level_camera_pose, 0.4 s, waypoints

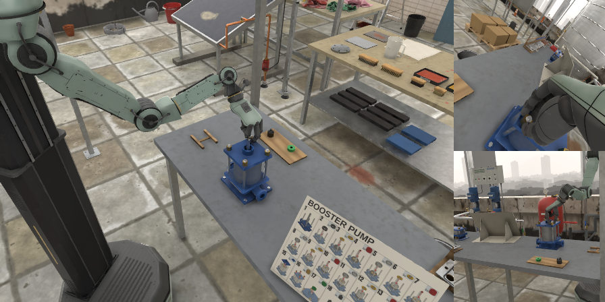R 98 837 1070, 1 100 0, 67 0 -74, 9, tips 16 42 148, 31 71 150, 8 70 149, -13 50 68. Base. Camera 1049, 0 65 76, 100 0 0
R524709517501600500567500426009t500500500i500500500m500500500r500500500 B500500500

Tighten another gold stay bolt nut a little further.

R524709517501600500567500425012t500499500i501502500m500502500
